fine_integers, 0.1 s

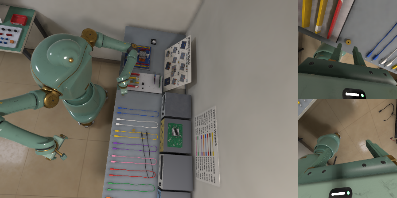R 300 -458 276, 0 0 -100, 0 -100 0, 110. L 434 85 77, 0 1 -100, 56 -83 -1, 36. Base. Camera 647 -355 1371, 0 34 -94, 91 40 14
30014,-45835,27598,31412,-12,-22,11000,43412,8460,7703,-29938,-9162,-39,3554,0,0,0

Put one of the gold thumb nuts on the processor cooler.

29987,-45768,27609,31418,-13,-24,11000,43374,8019,5359,-29978,-9318,-33,3554,-3,-1,0
